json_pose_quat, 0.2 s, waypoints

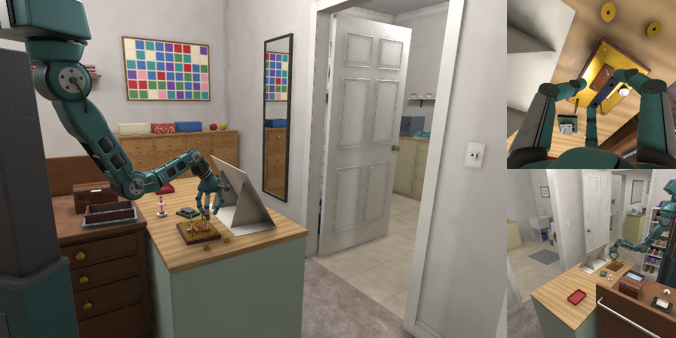R 520 -189 93, 0 0 -100, -69 72 0, 57, tips 0 -18 153, 41 23 153, -40 23 153. Base. Camera -525 -694 545, 93 29 -23, 30 -96 1
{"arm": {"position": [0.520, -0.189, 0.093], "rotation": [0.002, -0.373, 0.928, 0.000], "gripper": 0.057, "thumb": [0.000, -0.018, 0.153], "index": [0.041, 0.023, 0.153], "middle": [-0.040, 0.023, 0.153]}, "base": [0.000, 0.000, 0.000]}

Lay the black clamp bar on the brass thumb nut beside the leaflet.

{"arm": {"position": [0.523, -0.198, 0.223], "rotation": [0.001, -0.373, 0.928, 0.001], "gripper": 0.043, "index": [0.036, 0.020, 0.153], "middle": [-0.035, 0.020, 0.153]}, "base": [0.000, 0.000, -0.001]}
